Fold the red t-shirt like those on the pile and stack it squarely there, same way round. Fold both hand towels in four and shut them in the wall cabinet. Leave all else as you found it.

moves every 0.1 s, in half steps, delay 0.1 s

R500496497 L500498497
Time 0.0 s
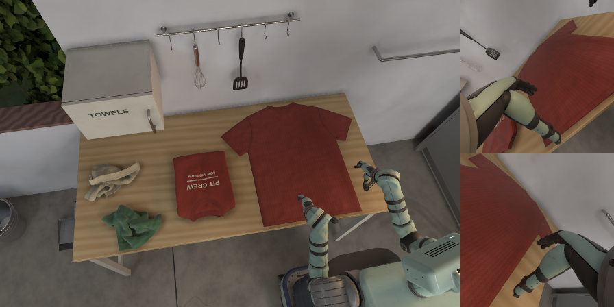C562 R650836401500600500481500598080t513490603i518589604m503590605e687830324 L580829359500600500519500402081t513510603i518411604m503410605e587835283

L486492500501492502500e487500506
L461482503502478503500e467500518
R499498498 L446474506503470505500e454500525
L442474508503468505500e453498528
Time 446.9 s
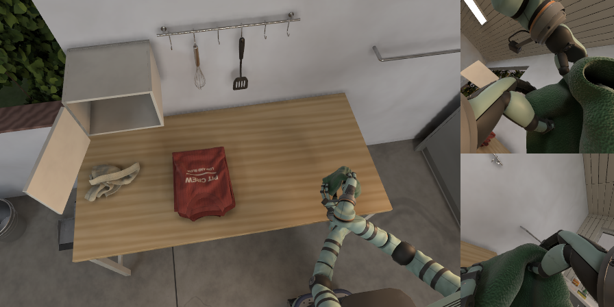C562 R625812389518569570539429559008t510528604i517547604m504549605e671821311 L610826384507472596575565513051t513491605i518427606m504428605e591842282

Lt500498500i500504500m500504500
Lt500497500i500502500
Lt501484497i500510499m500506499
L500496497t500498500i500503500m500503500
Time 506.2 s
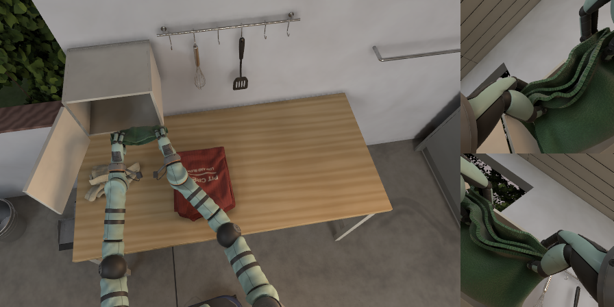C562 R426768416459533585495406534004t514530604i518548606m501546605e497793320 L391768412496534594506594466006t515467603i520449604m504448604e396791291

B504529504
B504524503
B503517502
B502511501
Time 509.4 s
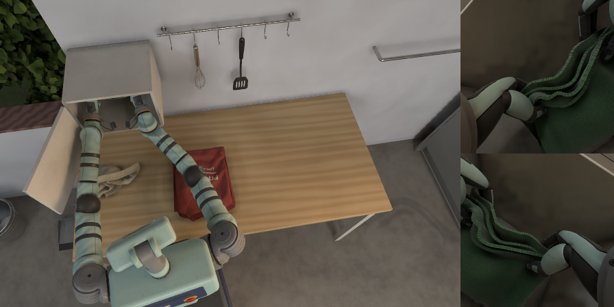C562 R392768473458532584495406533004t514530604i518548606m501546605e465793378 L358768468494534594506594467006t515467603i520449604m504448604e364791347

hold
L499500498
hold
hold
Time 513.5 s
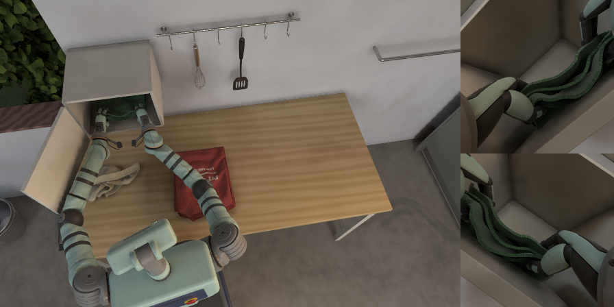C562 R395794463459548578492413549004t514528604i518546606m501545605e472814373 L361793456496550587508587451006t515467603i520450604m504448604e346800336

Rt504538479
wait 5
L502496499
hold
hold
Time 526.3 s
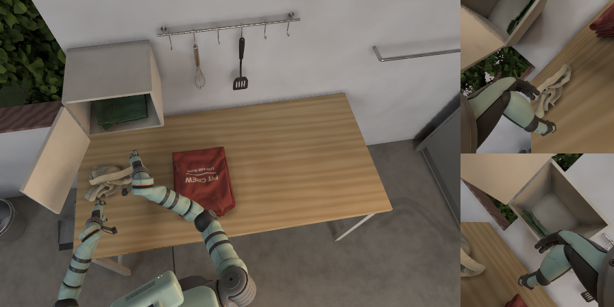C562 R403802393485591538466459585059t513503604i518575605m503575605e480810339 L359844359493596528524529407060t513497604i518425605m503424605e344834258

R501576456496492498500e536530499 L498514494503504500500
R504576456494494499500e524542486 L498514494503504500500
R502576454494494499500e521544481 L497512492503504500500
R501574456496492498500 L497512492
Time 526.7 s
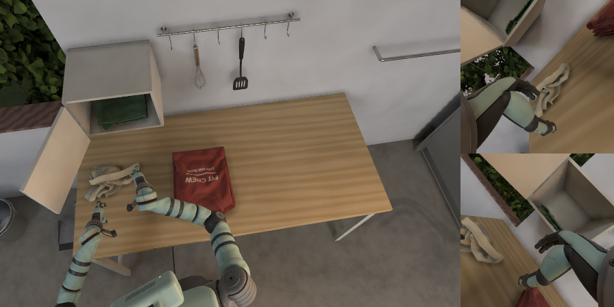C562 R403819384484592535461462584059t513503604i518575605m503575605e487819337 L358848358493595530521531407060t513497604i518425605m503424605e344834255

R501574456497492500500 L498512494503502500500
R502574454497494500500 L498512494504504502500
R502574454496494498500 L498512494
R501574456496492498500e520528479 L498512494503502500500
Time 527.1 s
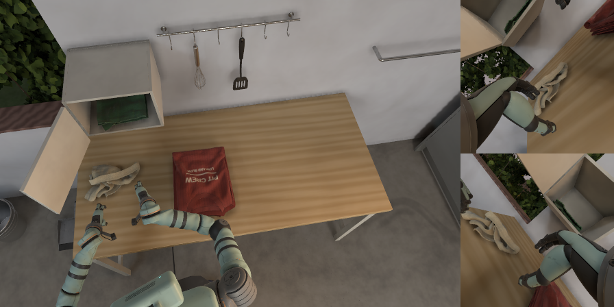C562 R402834375483593533457463583059t513503604i518575605m503575605e490826333 L357851357493595532519532407060t513497604i518425605m503424605e343835252

R501574456497492500500e518532473 L498512494503504500500
R503550469497496500500e510528476 L500508493
R502518486 L502502496
hold
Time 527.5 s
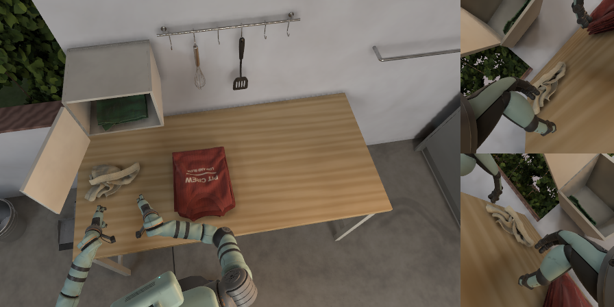C562 R402849366483594530453466581059t513503604i518575605m503575605e493834327 L357854356494594533516534407060t513497604i518425605m503424605e343835250

hold
hold
hold
R503496500
R504496502
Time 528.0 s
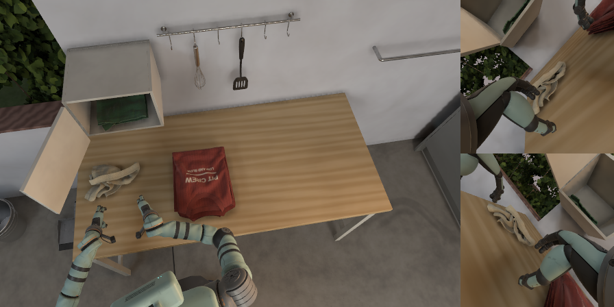C562 R402849366483594529453466581059t513503604i518575605m503575605e493833327 L357854356494594533517534407060t513497604i518425605m503424605e343835250

R504496502
hold
hold
hold
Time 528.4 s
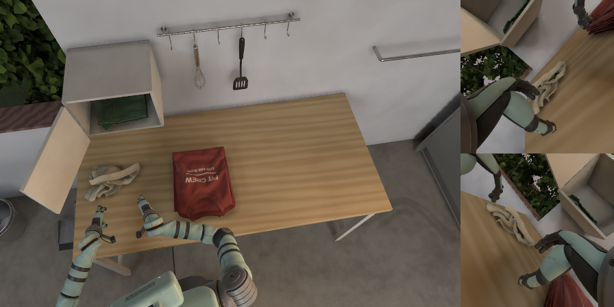C562 R402849367483594529453466581059t513503604i518575605m503575605e494833327 L357854356494594533517534407060t513497604i518425605m503424605e343835250

B500503499
B502512495
B505524490
B508537486
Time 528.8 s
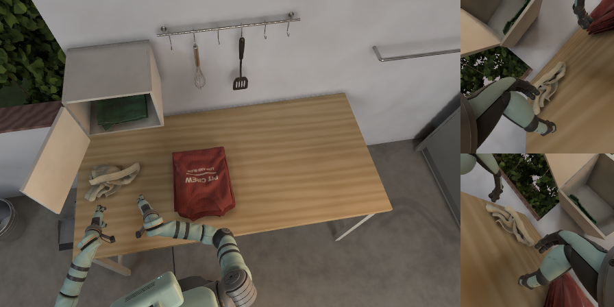C562 R402849367483594530454466582059t513503604i518575605m503575605e492833327 L356854357493594533515534407060t513497604i518425605m503424605e341835250

B511547483
B513554479
B513558477
B513560477
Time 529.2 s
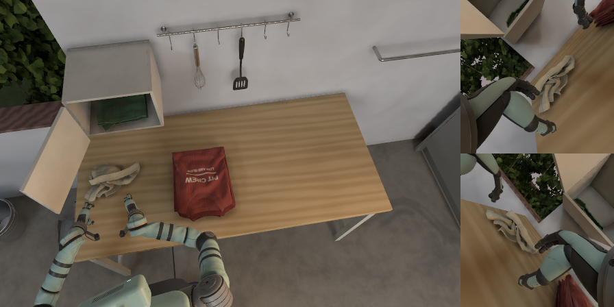C562 R383849368485594531459466585059t513503604i518575605m503575605e471833322 L336855361496594534509534406060t513497604i518425605m503424605e315835256

B513559477
B513555479
B511548482
B509539485
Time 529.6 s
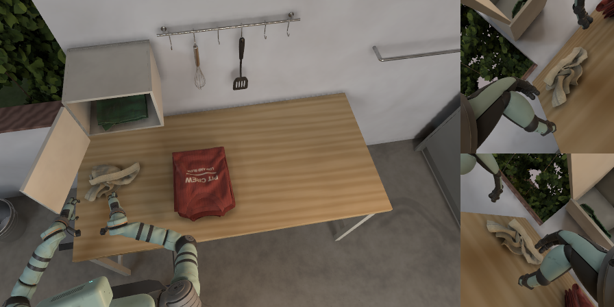C562 R366849371488594532464466587059t513503604i518575605m503575605e451833319 L319855366499594534504534406060t513497604i518425605m503424605e291835263

B506527489
B503514494
hold
hold
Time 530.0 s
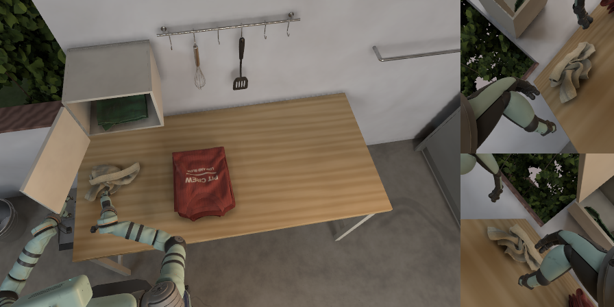C562 R361849372488594532466466588059t513503604i518575605m503575605e446833318 L314855369499594534501534406060t513497604i518425605m503424605e284836266

hold
hold
hold
hold
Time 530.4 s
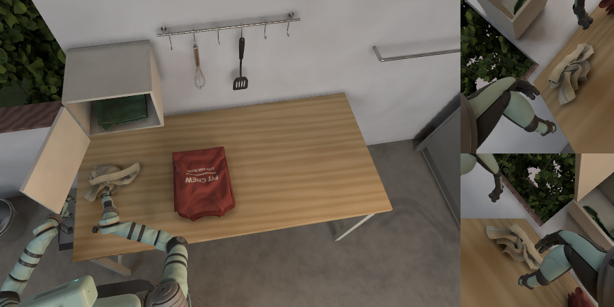C562 R362849372488594532467466588059t513503604i518575605m503575605e445833318 L315854368499594534501534406060t513497604i518425605m503424605e284835266

hold
hold
hold
hold
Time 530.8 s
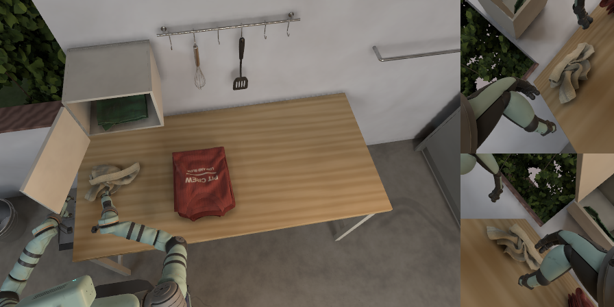C562 R362849372488594532466466588059t513503604i518575605m503575605e445833318 L315854368499594534501534406060t513497604i518425605m503424605e284835266

R503506498503504500500t500501500i500499500 L509502499506512498500t500499500i500501500m501501500
R506514498506510501500 L517508500511522495500m501500500
R506516498508512501500m500499500 L522510500513526494500t500494500i500504500m500502500
R506516498508512501500t500502500i500498500m500498500 L522508500515526494500t500498500i500502500m500502500
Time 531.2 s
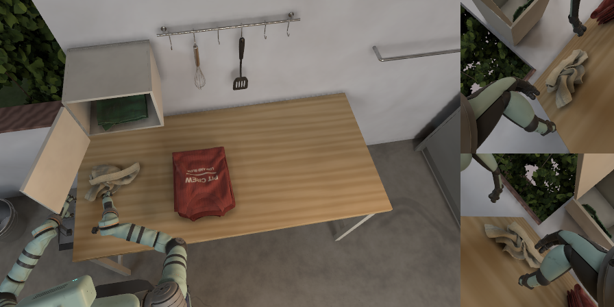C562 R362852372489593536472463588058t513504604i518575605m503575605e445835316 L318856369507592539490540409058t513496604i518426605m504425605e282834264

R508516497508512501500t500506500i500496500 L523508501515526494500t500495500i500504500
R508516497508512501500t500502500i500498500m500498500 L523508501513528494500t499500500i500501500m500502500
R508516497507510503500t500505500i500496500m500498500 L523510501513528494500t500501500
R509516499507510503500t500500501i500499500m500498500 L523510501515526494500t500501500m500502500
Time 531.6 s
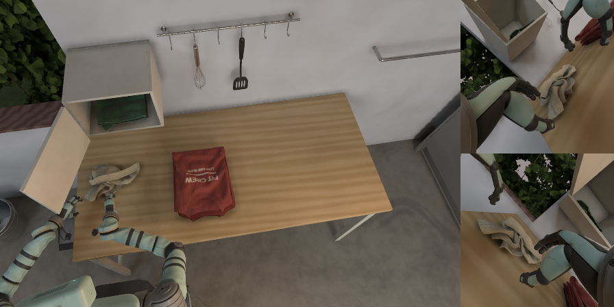C562 R363856372491591541479458588053t513507604i518572605m503573605e444838313 L322858369518587545476549416052t512493604i518429605m504427605e278831263

R507516500508512501500t500500501 L523508501515526494500t501500500
R506516498508512501500t500499500m500498500 L523508501513526494500t500498500i500501500m500502500
R506516498508510501500t500501499 L520510501513526494500t500494500i500504500
R509516499508510501500t500499499i500499500m500498500 L520510501513526494500t500498500i500502500m500502500
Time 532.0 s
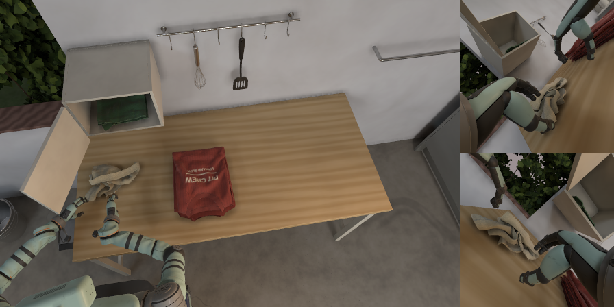C562 R365860372494588547487453587051t513508605i518571605m504571605e442840310 L327861370531581550463559428051t513493604i518429605m504429605e273822268

R509516499507512503500t500501500i500497500 L520508501513526494500t500493500i500505500m500503500
R508516497506512501500t500509500i500492500m500496500 L521508502513528494500t500501500i500501500m500502500
R506516498507512500500t500505500i500498500m500499500 L523508501513528494500t500501500
R506514498508510501500t500512499i500494500m500496500 L522508500513526494500t500502500i500499500
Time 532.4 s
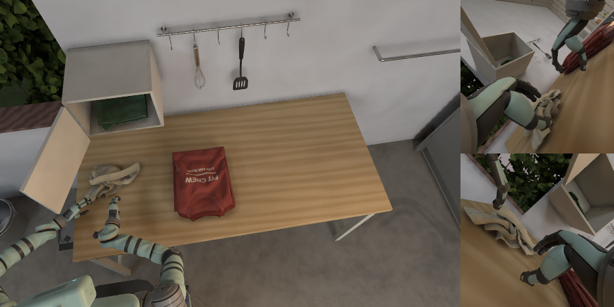C562 R366865372498585553496447585041t513513605i518565605m504568605e440842306 L332864371546573550452568445045t513489605i518433605m504431605e273808283

R505508497504506502500t500497500i500503500m500501500 L516504499508516497500
Re498496504
hold
hold
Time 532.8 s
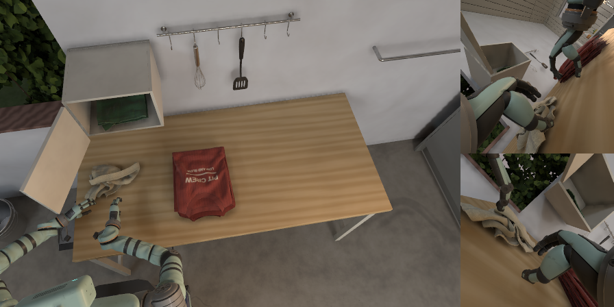C562 R367866372499584554499446584044t513511604i518568605m504569605e439842306 L334865371551571549449571451046t513490605i518432605m504431605e275808286

hold
L502496499
hold
R502496499 L502496499
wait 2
B501501500
B507506500
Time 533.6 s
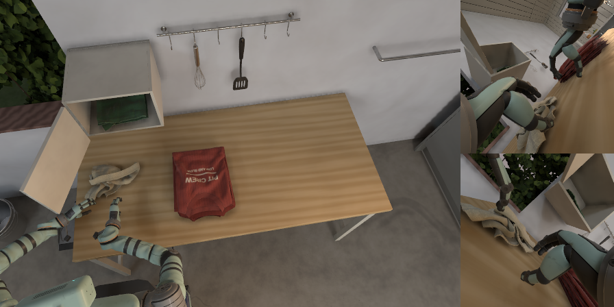C562 R366866372499584554499446584046t513510604i518568605m504569605e439842306 L334865371551571549449571451046t513490605i518432605m504431605e275808286

B519515501
B529524502
B535529502
L490504507 B535529501
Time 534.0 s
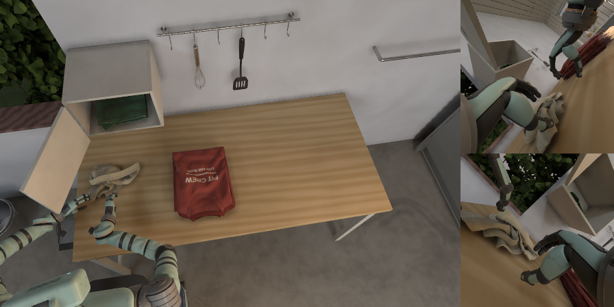C562 R358866380498584554499446584046t513510604i518568605m504569605e432842312 L326864379550571549449571451046t513490605i518432605m504431605e268808292

B528523501
B516513501
hold
hold
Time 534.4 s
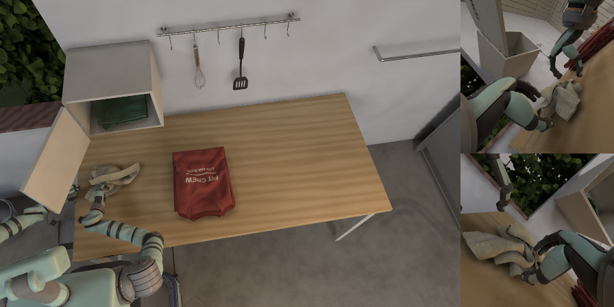C562 R345867390499584554498446584046t513510604i518568605m504569605e420842323 L313866389551571549450571450046t513490605i518432605m504431605e256808302

hold
hold
hold
hold
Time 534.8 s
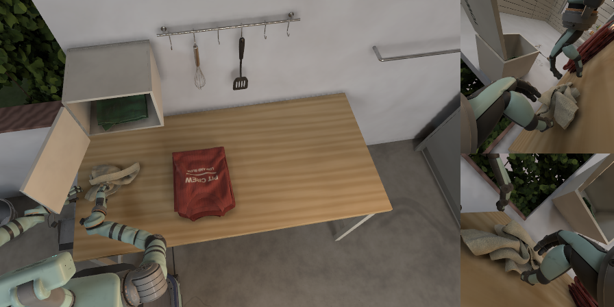C562 R347866389499584554498446584046t513510604i518568605m504569605e420842323 L315865388551571549449571451046t513490605i518432605m504431605e256808302

hold
hold
hold
hold
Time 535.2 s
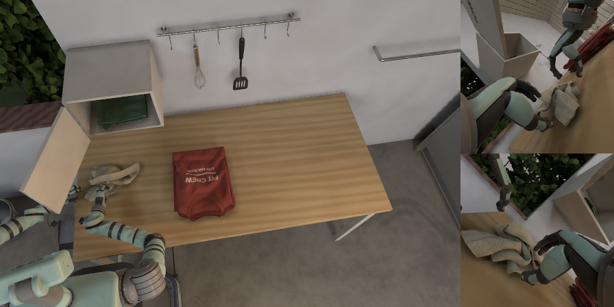C562 R347866388499584554498446584046t513510604i518568605m504569605e420842323 L315865388551571549449571451046t513490605i518432605m504431605e256808302

R500510500 L500510497
R500522497 L500522497
R502526496 L502526496
R502522496 L503522493
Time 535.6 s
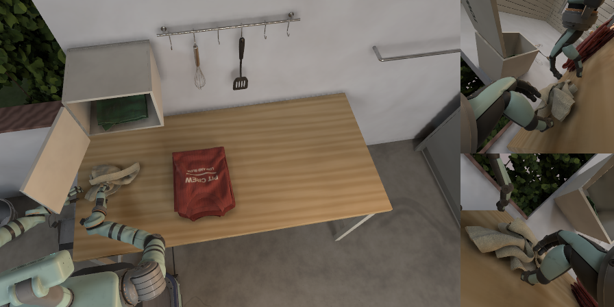C562 R347870388499584554498446584046t513510604i518568605m504569605e420843322 L314869387551571549449571451046t513490605i518432605m504431605e258811302

R502512496 L504512495
hold
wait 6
R502496499 L502494499
R502494499e502510506 Le493504500
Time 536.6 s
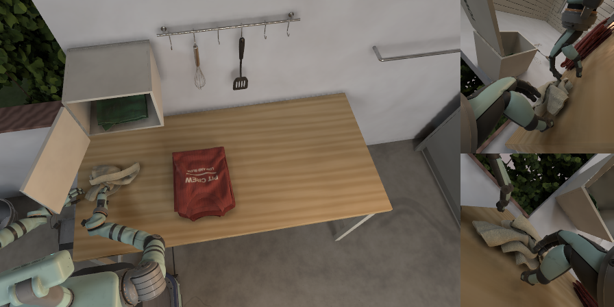C562 R347872388499584554498446584046t513510604i518568605m504569605e420843321 L315871387551571549449571451046t513490605i518432605m504431605e258812302

Re503522508 L502494499e486508500
Re501534509 Le480512499
R503494500503500500500e501538509 Le479514498
Re500542510 Le479516498
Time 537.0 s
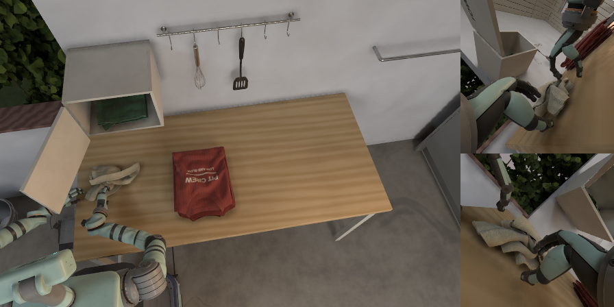C562 R347872388499584554498446584046t513510604i518568605m504569605e421850323 L314871387550571549449571450046t513490605i518432605m504431605e254815302

Re497542509 Le479516498
Re494542509 Le480518499
Re494538509 L503494498e483516500
R500498497500500500500e494534509 L503496498e487514502
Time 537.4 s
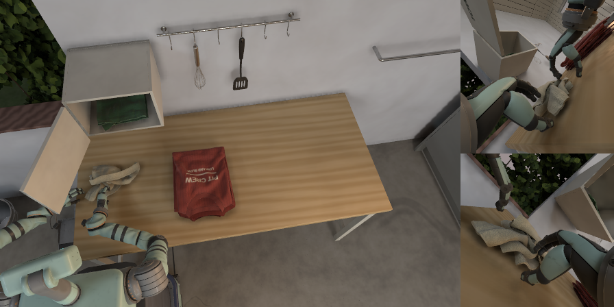C562 R347872388499584555498445584046t513510604i518568605m504569605e420857324 L314871387550571549449570450046t513490605i518432605m504431605e251818301

Re493526507 L502498499e491512501
R502498499 Le494510502
hold
hold
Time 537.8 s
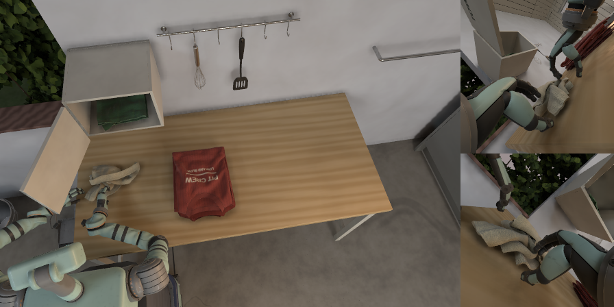C562 R347872388499584554498446584046t513510604i518568605m504569605e420863325 L314871387550571549449571451046t513490605i518432605m504431605e248820301

hold
hold
hold
R503502498504502499500t500503500i500498500m500498500 L506496501498504501500t500498500i500502500m500502500
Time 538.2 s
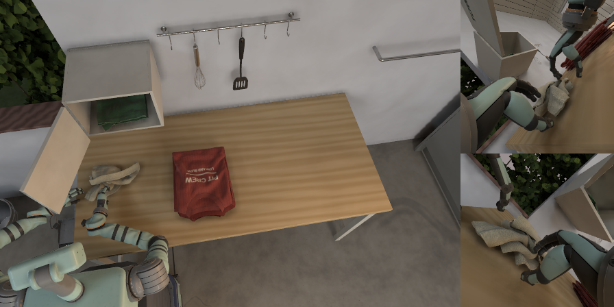C562 R347872388499584555498445584046t513510604i518568605m504569605e419863326 L314871387551571549449571451046t513490605i518432605m504431605e248820301

R503504498509504499500t500505500i500497500 L509492503497506502500t500496500m500501500
R504506499510504500500t501517498i500489499m500494499 L509492503498508504500t501484498i499510499m500505499
R504506499510504500500t500504500i500496500m500496500 L509492503500508503500t500496500i500504500m500504500
R504506499510504500500t500503500i500496500m500495500 L512490504498508501500t500496500i500504500m500509500
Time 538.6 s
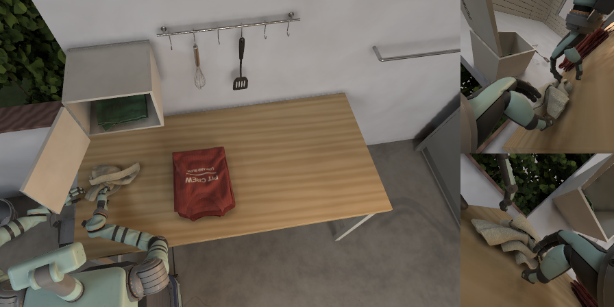C562 R347873388500581559500441581037t513516604i518565605m504567605e419864325 L316870388551572546446569452039t513485604i518435605m504433605e249818303

R503506498510506500500t499501501i500497501m500496501 L512490504497508502500t499499501i500505501m500511501
R503508498510506500500m500495500 L511490505498508504500i500509500m500511500
R503506500510504500500t500503500i500496500m500495500 L511492505498508504500t500494500i500506500m500505500
R502502506t500504499i500496499m500498499 L512496504i500506500m500505500
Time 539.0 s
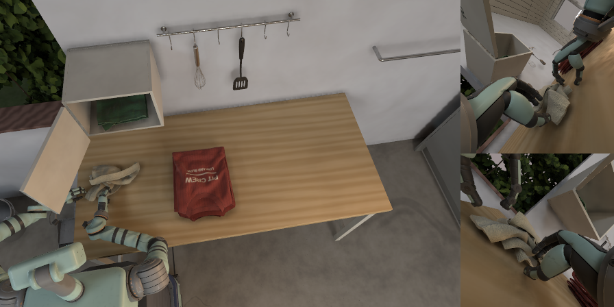C562 R348875389503575566503434575026t512521605i518559606m504560605e419864324 L318869389553574542442567455023t513480605i518444605m504446605e250813308

R501500512t501512497i500491498m500496499 L512498504t500495500i500505500m500504500
R498500514t502518494i499488496m500494498 L511502505t500496500
R498498514i499490497 L511502505t500495500i500505500m500504500
R498496514t499493502i500504502m500501501 L511502502t500495500i500503500
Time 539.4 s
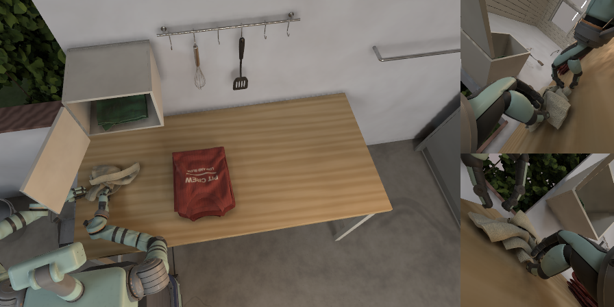C562 R347876391503575567504433574010t513531602i518551604m504556604e418864325 L320869390553574540441567455013t513475605i518449605m504449605e251814310

R498496514t499487504i501508503m500502502 L511500502t500493498i500505498m500503499
R498498514t499485504i501509503 L512500504t502482493i499512495m500507497
R498498511t500493501i500504500 L511500505t500498500i500501500m500501500
R500498507t500498500i500501500 L507500503t501491497i500505499m500503499
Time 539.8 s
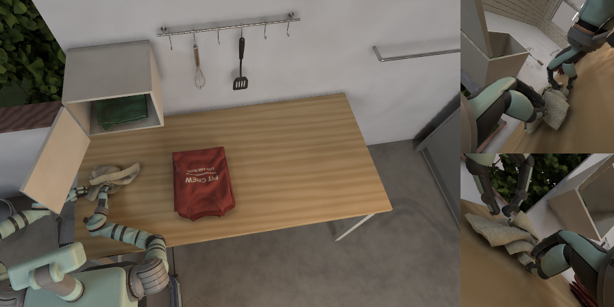C562 R346876395503575567504433574018t513525604i518555606m504556605e417862327 L322870391553574540441567455000t513467603i517455604m504453604e253815311

Lt500499500i500501500m500499500
Ri500499500 Lt500503502i500498501m500499501
R502498499t500498501 Lt500503501i500499500m500499501
Rt500500501i500498500m500498500 Lt500501500
Rt501506499i500495499m500497499 L500500497t500501500i500499500m500499500
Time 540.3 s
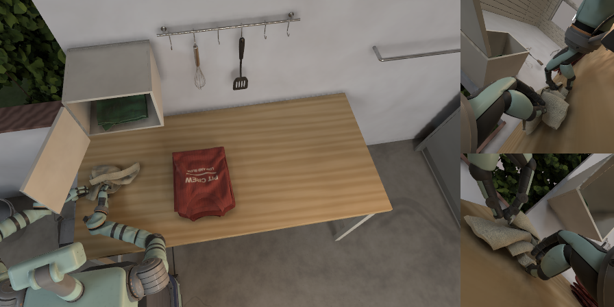C562 R346876396503575567504433575019t513524604i518556605m504556606e416862327 L323870392553574540441567455000t513467604i518454605m504454605e253816312

R501498502t502515496i500490497m500494498 L500502497
R501498502t503524490i499484494m500491496 L502502499t500502501i500499501
R503498500t502523490i499485494m500491497 L502502499
R503498500 L502504496
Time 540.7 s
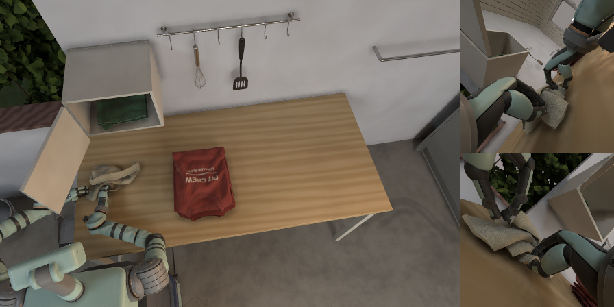C562 R346876396503575567504433575002t514534602i517548603m504549603e416862327 L322871392553574540441567455002t513468604i518453605m504453605e253816312

Rt503521489i500485493m500494498 L502504496
R502498499t503522489i500483493m500494498 L502502499
Rt503524487i499481492m501493497 L502502499
R503498498t502525486i495482492m501492497 L502504499
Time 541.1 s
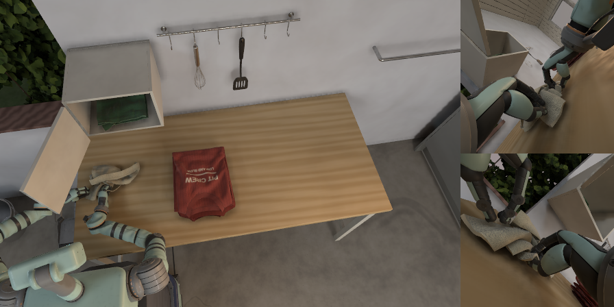C562 R346876396503575567504433574000t514535602i523546603m503546603e416861327 L322873392553574540441567455002t513468604i518454605m504453605e254817312

R502498496t504526485i494483492 L500504497
R502498496t505526486i498481491m500492497 L500502497
R502500496t506527485i499480490 L500502497
Rt506528483i498479489m500491496 L502504499
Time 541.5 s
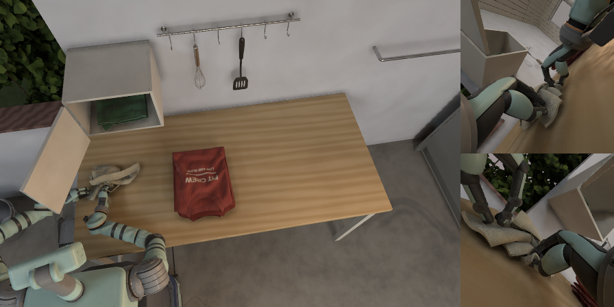C562 R346877396503575567504433574000t512535602i519547604m504545603e416862327 L322874392553574540441567455002t513468604i518454605m504453605e254818312

R503498498t506529483i498478489m500490496 L502504499
L502504496
L502504496
Rt507531482i499477488m502490495 L502502499
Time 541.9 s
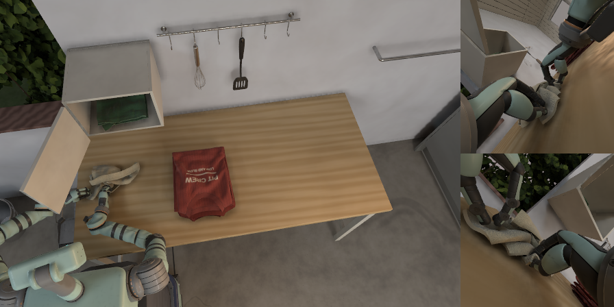C562 R346877396503575567504433575000t511535603i517546605m502544604e416862327 L322876391553574540441567455002t513468604i518454605m504453605e254819312

L502502499
L503502498
hold
Ri498476487
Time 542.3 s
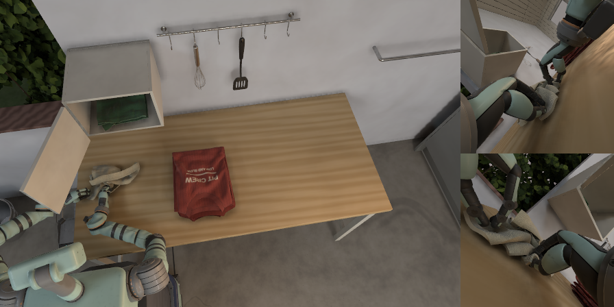C562 R346877396503575567504433574000t511535603i518546605m504544604e416862327 L322877391553574540441567455000t513466604i518454605m504453605e255820312

L502498499t500503501
hold
Rt506532481m501489494 Lt500504501
R502498499 Lt500504502
Lt500505502
hold
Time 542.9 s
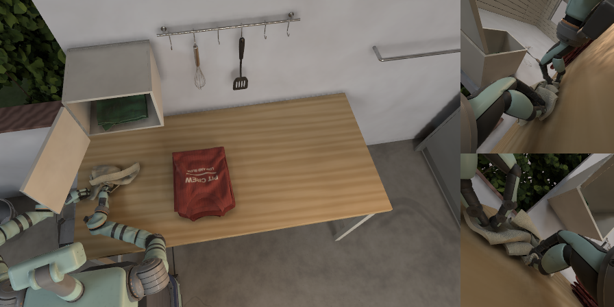C562 R346877396503575567504433574000t513535603i519546605m507544604e416862327 L322877391553574540441567455000t513466604i518454605m504453605e255820312

hold
R509494496e506496505 L494498495t500506501
R517492493 L485498493
R521490492 L482498491t499506501
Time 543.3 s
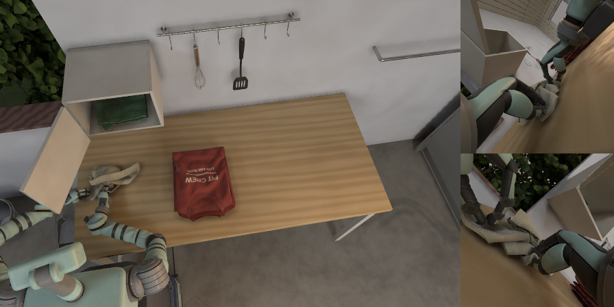C562 R348876395503575567504433574000t513535603i519546605m507544604e418862327 L320876391553574541441567455001t513467604i518454605m504453605e254819311

R521490492498500501500 L480500489t499506501
R521490492497500500500 L480500489
R521490492 L482498491t499507501
R521490492 L480498492
